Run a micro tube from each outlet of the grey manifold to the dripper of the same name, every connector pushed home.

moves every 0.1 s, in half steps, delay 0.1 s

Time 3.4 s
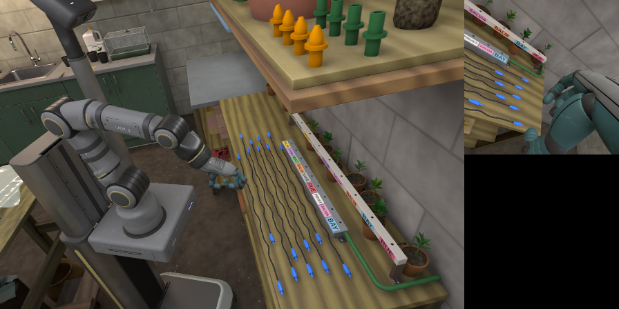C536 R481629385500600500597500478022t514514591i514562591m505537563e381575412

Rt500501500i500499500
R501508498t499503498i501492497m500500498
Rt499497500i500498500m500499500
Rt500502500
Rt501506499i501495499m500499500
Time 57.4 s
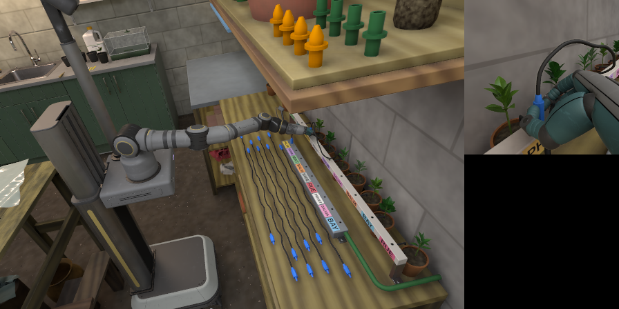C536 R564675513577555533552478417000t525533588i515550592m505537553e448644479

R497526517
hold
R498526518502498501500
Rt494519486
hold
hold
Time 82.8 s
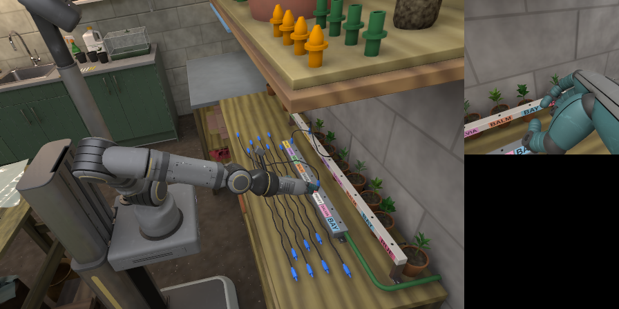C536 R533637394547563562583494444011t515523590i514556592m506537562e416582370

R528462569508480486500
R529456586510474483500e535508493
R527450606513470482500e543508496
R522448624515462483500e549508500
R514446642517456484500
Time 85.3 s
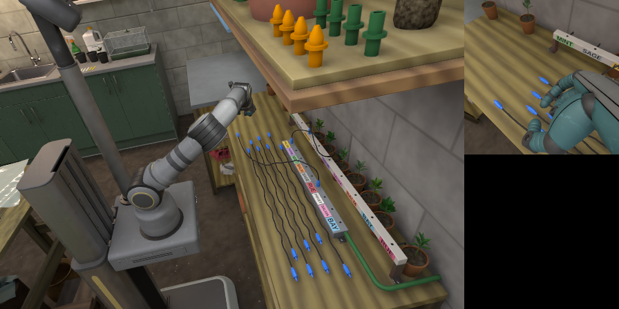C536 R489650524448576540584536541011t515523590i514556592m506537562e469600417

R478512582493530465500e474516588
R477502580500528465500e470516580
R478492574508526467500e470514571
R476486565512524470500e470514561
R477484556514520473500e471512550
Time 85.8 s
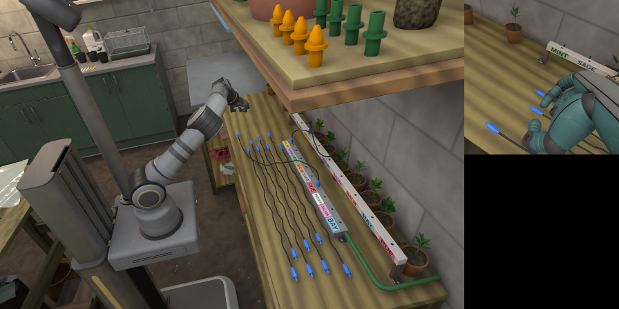C536 R486654541475587543596517521011t515523590i514556592m506537562e465604434

R478482547514516478500e475510541
R481482538512512484500e480508532
R487486525510508487500
R492492514
hold
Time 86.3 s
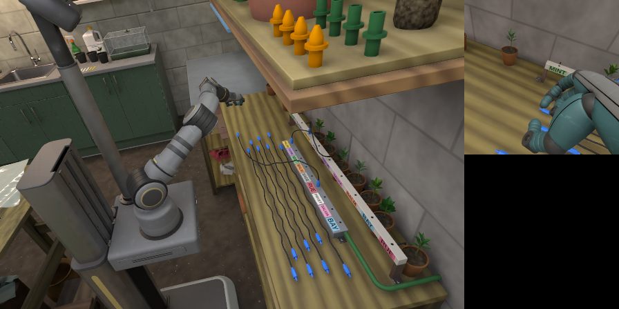C536 R482651551493586551599502511011t515523590i514556592m506537562e461606443

hold
R500498500
hold
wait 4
R500498496
R501496494
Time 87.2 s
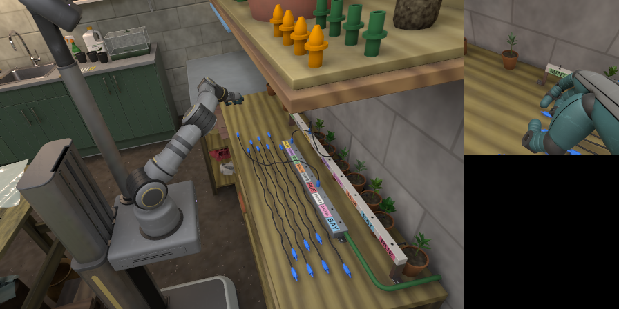C536 R482650552495585552599500511011t515523590i514556592m506537562e460606443

hold
hold
hold
R500524500
R498550499
R498582499502500501500
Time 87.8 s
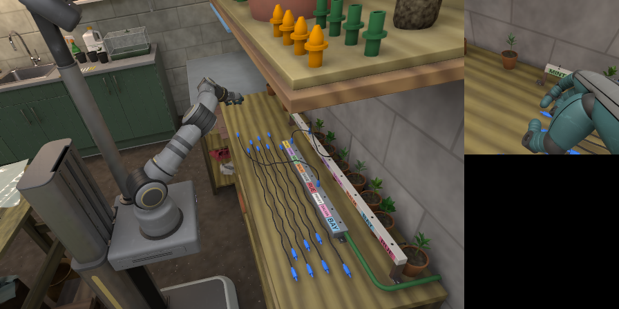C536 R482651551495585552599500511011t515523590i514556592m506537562e460605443

R501600498e512534512
R501616498e514546516
R501622498e512552519
R499620497e508552521
R499612497e505552522
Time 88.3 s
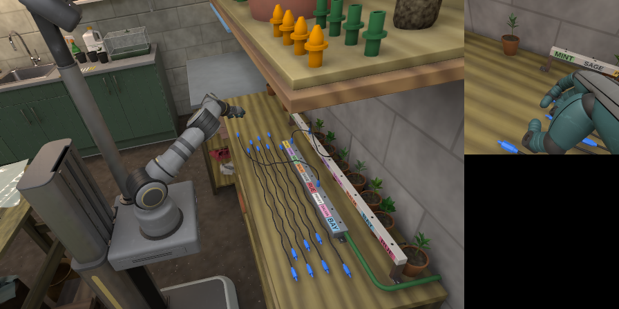C536 R482670552494585553599500510011t515523590i514556592m506537562e462612445

R499596497
R499578497
R499550497
hold
hold
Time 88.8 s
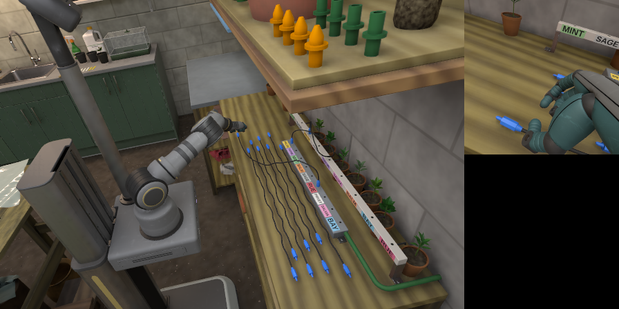C536 R482689551494585553599500511011t515523590i514556592m506537562e463621449

hold
hold
R501510517
R500524535500502500500
R498538546
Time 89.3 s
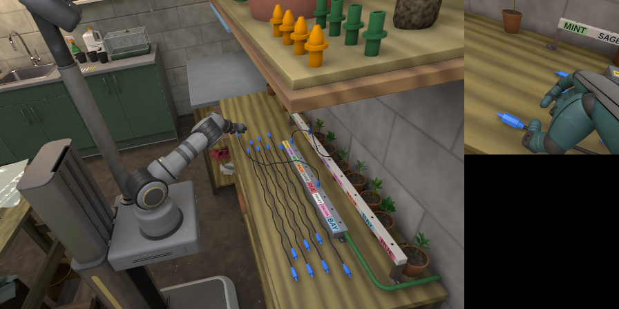C536 R482691553494585553599500510011t515523590i514556592m506537562e463622450

R494548544
R497546528
R499540513
hold
R500512500
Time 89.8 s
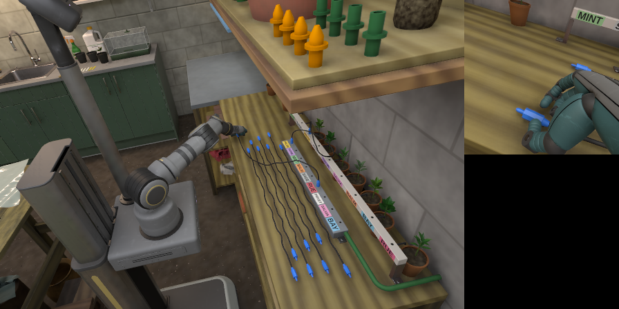C536 R481700559495585553600500510011t515523590i514556592m506537562e457631457

hold
hold
hold
R500500500503500499500t500503500i500496499
Rt500505500i501494499
R500500500503500499500
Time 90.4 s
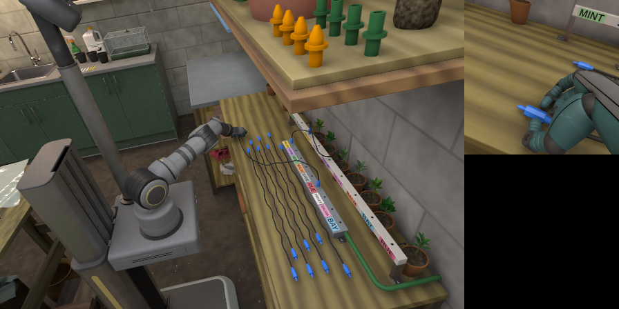C536 R481701560495584553600500510009t515524590i515554592m506537562e457633457

Ri501495500
Rt500500501i500496500
Rt500500499i500497499
Rt501509494i502491494m500500498
R499496497t502517490i503486490m500500497
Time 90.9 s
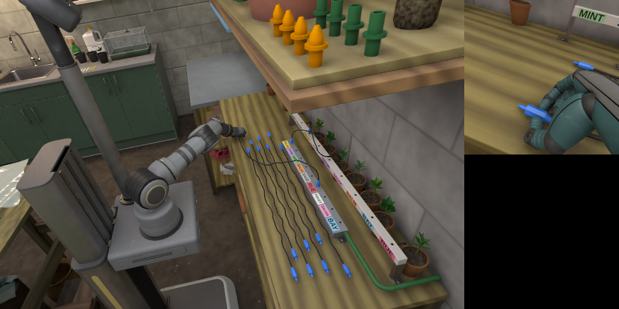C536 R481701560495584554600500510004t515526591i515549591m506537562e457633457

R500478496498498499500t502518489i503485489
R503454495498498496500t502519490i503483489m500500497
R509426482493494493500
R516406466487492490500t502515492i503485491m500500497e523432467
R528396442482490487500t501511495i502489494e534422448
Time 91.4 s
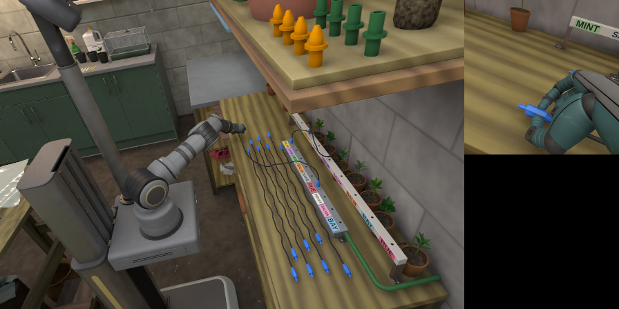C536 R482694559496585552599498512002t515528590i515549592m506537557e458629456

R538396423479488485500t501509495i502490494m500500498
R544400410477486484500t501511494i502489493m500500498
R546402402475486483500t502513493i503487492m500500498
R547404400477486481500t502515492i502485490m500500498
R548406398477488481500t503517490i501483488m500501498
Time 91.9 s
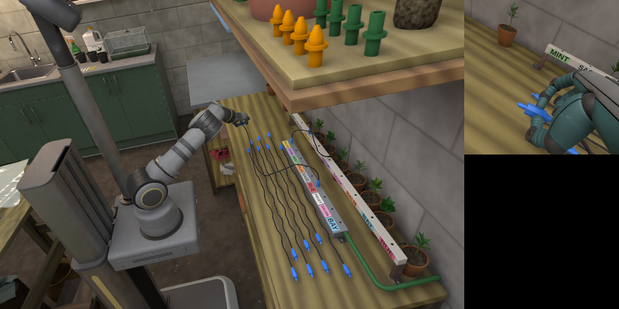C536 R490674542502592539597489521002t514528590i517548592m506537554e464611443

R548406398477488484500t503519489i503482487
R549408397477488484500e492428413
R548408398477486484500e486434412
R548408398475486483500e478438414
R548408398475486483500e469442417
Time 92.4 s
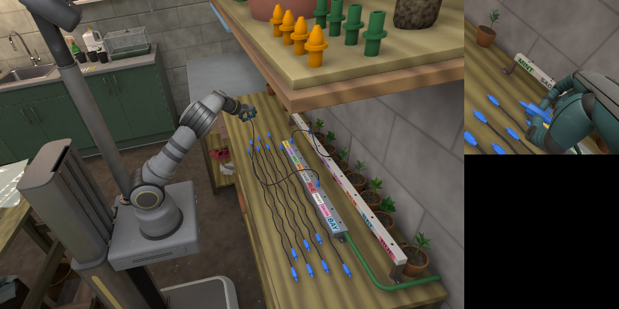C536 R499655522510596525593482532002t515528590i516548592m506538553e463595426

R548408396475488483500e463446419
R547416393477488484500e459450418
R547426386478488482500e454454418
R545444377478486482500e447460418
R542460371477486481500e443466418
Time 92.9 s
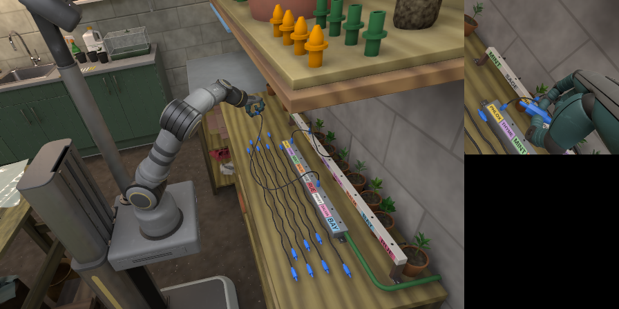C536 R509639500520597512587477543002t515528590i516548592m506538552e456584409

R539478364475486483500t503517490i504484488e441472419
R538490361475488483500t502515492i503485490e447482418
R537496359477488484500t503517490i504484488e454492415
R537500359477488484500t502513493i503487491e459504409
R537500359477488484500t501511494i502489493e464514405
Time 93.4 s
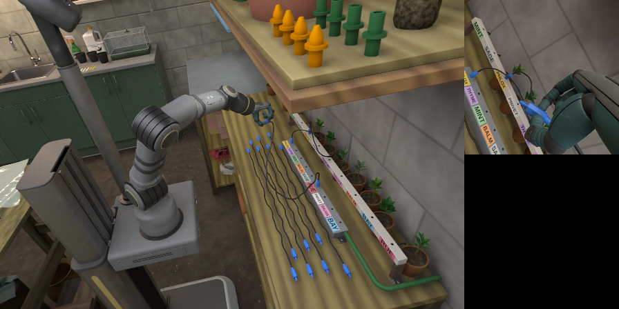C536 R516635473532595499579474555002t515528590i515548592m506538552e444579392

R537500359478488482500e467524405
R536500358477488481500
R536500358477488481500
R536500358475488483500
R536500358477488484500
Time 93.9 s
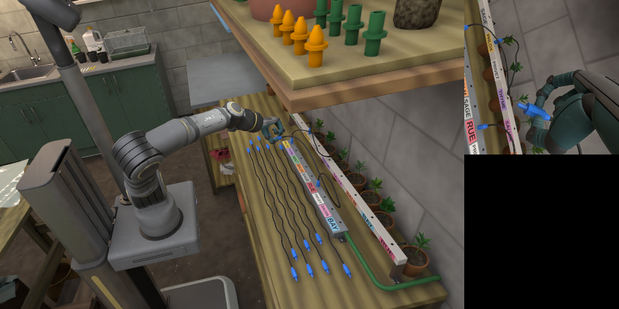C536 R523635444544589487571475566002t514528590i521548592m506538552e437584373

R537502359477488484500t504511494i497489492
R539504360478488482500t504508496i497491494
R546512364478488482500
R555520369477488481500i499491495
R567534379475488483500i496491494e502548459
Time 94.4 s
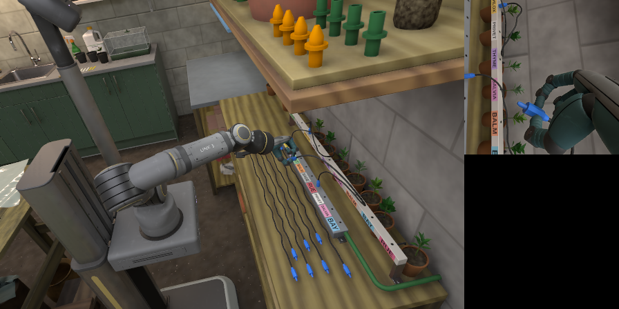C536 R531635416556580479561477576003t515527591i522547591m506538552e429592359

R577546390475486483500
R587556401475486483500
R593562407475488483500i501493496
R595566410477488481500t501511495i502491495
R594566412478488482500t501513493i502489493e558572482
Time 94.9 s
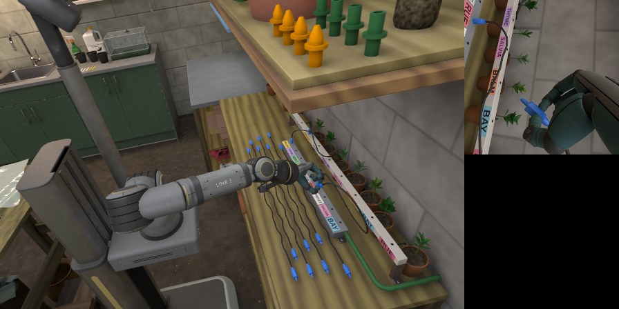C536 R547645395567569472552484584003t517527590i515548591m506538552e433602352

R597566414478486482500t502515492i503487492e559590480
R601566416477486481500t501517491i502485490e563612482
R606562422477486481500t502518490i502483488e568628492
R611560430475488483500t502519489e576642509
R612554440477488484500
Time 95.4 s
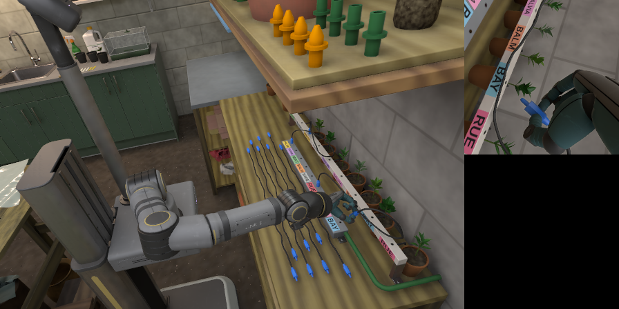C536 R567657378577555469542491590002t517528590i516548591m506538552e444621348

R609550449479490485500
R594542462484492488500
R575532473487494490500
R547520484
hold
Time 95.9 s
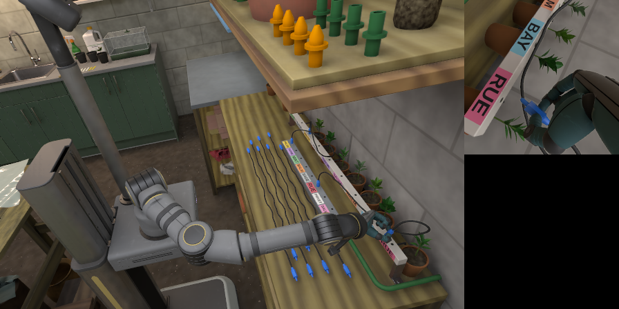C536 R587665368584545468536499593002t517528590i515548592m506538552e460643357

Rt501515491i503486490
Rt501511494i502489493m500500499
Rt500508496i501492495
hold
hold
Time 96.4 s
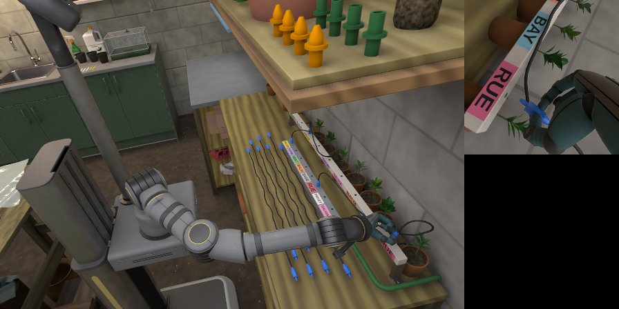C536 R589666368584543468535500594002t516528590i515548592m506538552e463644359

hold
R501500503
hold
hold
R499500502
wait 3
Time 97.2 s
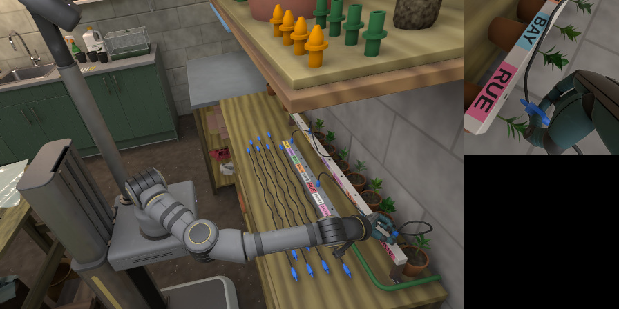C536 R588666368584543468535500594002t516528590i515548592m506538552e463644359

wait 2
R509510501488494500500
R516522501478490501500
R517522503480490502500
R511514502
R504504500496496500500
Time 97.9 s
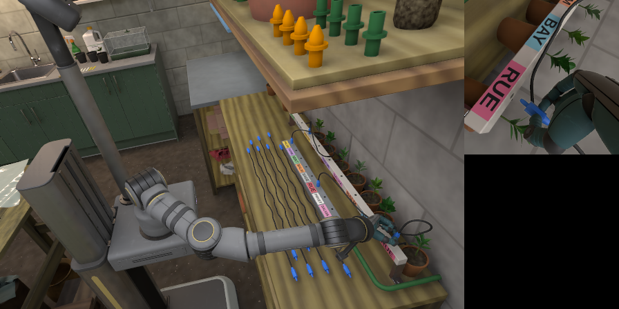C536 R590668368585541468532507595002t516528590i515548592m506538552e465645362

hold
hold
hold
hold
R497504501
R497508501497502501500t499508496i502491494m500500501
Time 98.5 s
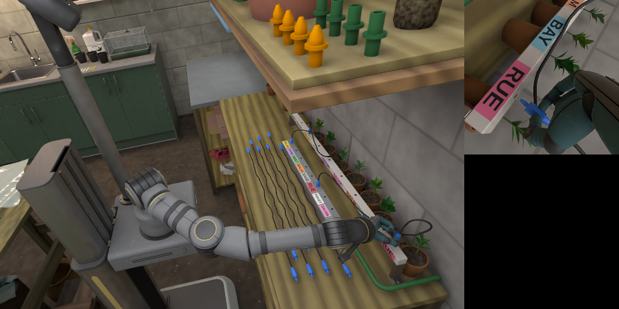C536 R591669368586541469530509595002t516528590i515548592m506538552e466645363

R497512501
R497514501
R497512501
R496510502
R494508501
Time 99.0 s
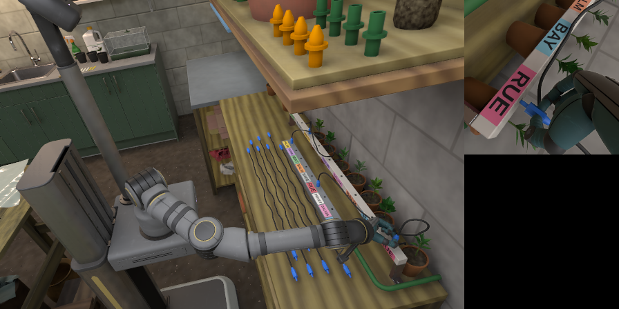C536 R590671368586540468531510595003t515528590i515548591m506538552e465646362

R494510501t501509496i502490494
R496512500t501511495i502488493
R498514499t502513494i503487491
R500514500t503515493i503485489
R499512497t504516491i503483487
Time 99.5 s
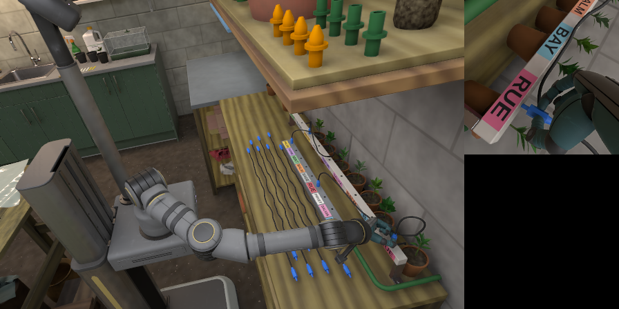C536 R589672369586540468531510595002t513528590i517548592m506538552e464647362

Rt505518490i504482486
hold
hold
hold
R500510496508500502500t505521488i505480483
R501514491516500505500t505523486i505478481
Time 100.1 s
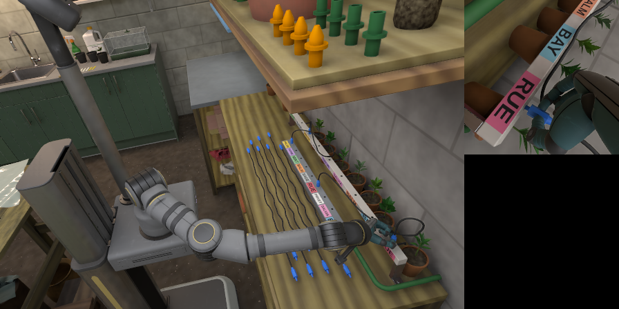C536 R589673369586540468531510595002t513528590i515548592m506538552e464647362

R501518491521500508500i506478481
R501522491519500507500t506523485
R501526491516500505500i506478480
R500528493
R500530493t506523484i506478481
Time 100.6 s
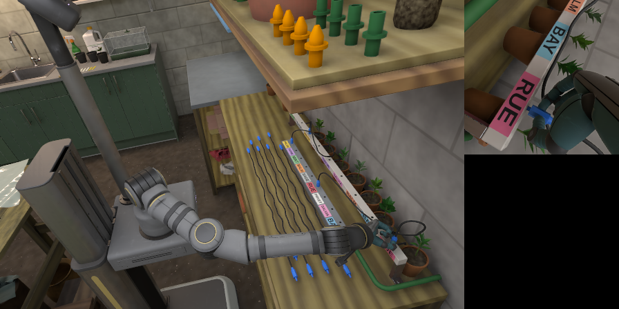C536 R590674368585546473531500595002t512529590i515549592m506538552e466649364

R501524494502500501500
R501524494
hold
R501522494501500503500
hold
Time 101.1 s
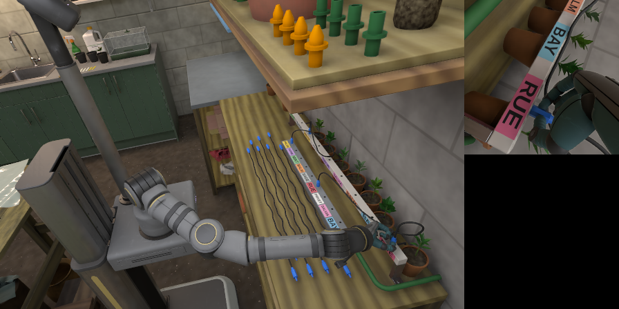C536 R589675368585546474531498595001t512530589i515550592m506538552e466650364

hold
R502512497t505517490i504481487
R500504500t502506497i502493496
R500502500t500499500i500501500
Rt500498500
R496502502t500497500i499502500
R491500504t500497500i499502500
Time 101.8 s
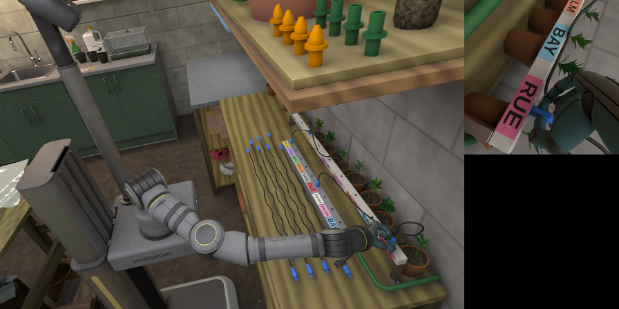C536 R589675368584547474531498595003t511529589i515551592m506538552e465649363

R479494508t500494501i499505499m500500501
R464484513t502496501m500499505e464498459
R443468517504500509500e451478446
R428456517507500519500t502499500i500501500m500500505
R439464512507500519500m499500505
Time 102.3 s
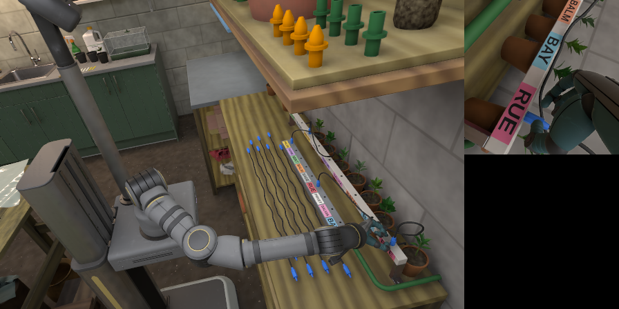C536 R584673370584548474531498595011t513523590i514556591m506537556e460648358

R463480508t501500500
Rm500499503
Ri500499500
Rm500500501
hold
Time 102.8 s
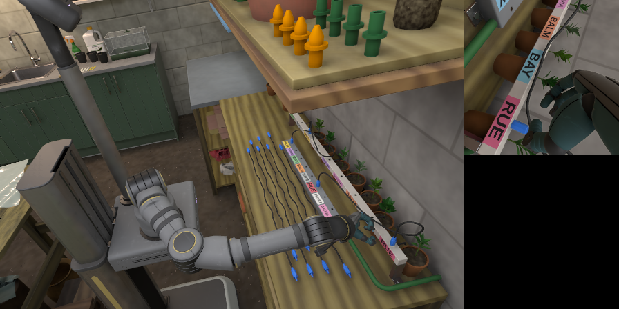C536 R576669372580555476531497595010t514523590i514556591m505536562e455643352

hold
R500494504500498500500
R498484518503496499500e498488499
R499466537505494496500e501472498
R495450558510490495500e500456496
R488436577513488494500e498444499
R479428595518486494500e494430499
